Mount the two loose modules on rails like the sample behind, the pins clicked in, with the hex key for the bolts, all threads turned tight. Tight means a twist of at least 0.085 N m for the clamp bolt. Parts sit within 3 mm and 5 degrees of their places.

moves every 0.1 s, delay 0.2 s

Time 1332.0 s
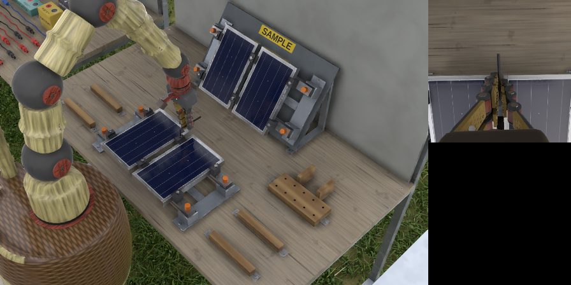C548 R477839583511599509563500422004e426688528

R501499482499550501500
R497499482499552501500
R494498482499554500500
R490498483499556500500
R487499485499558500500
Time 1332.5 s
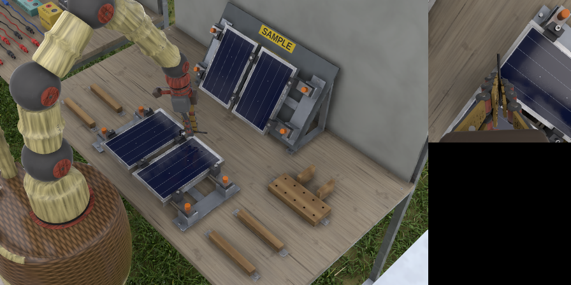C548 R478839575514599497477501403004e425689527

R485499488499558501500
R483499491500558501500
R482499495500558500500
R481498499499558500500
R484498502499550501500
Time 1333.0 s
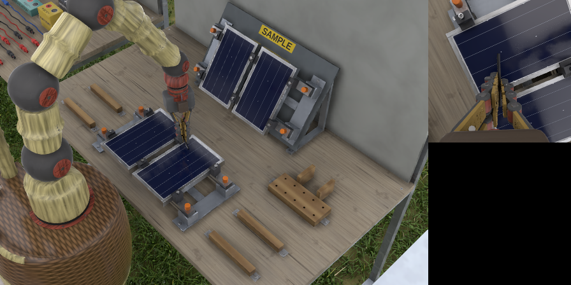C548 R472839569506599487407500464004e425690527

R489499503500537501500
R495498501500519501500
R500496498500501501500
R504495496500484500500
R508494494500470500500
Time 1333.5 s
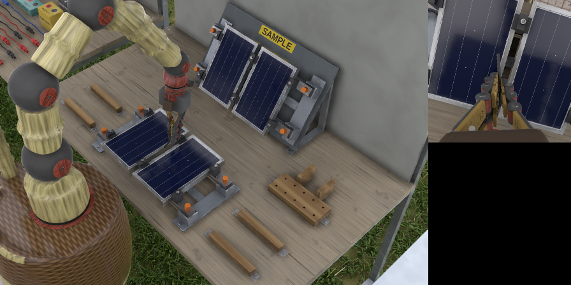C548 R464839570493599487413500549004e425690528

R513495495500457500500
R517496498501448500500
R518498502501443500500
R517498504501442500500
R515498507500442499500
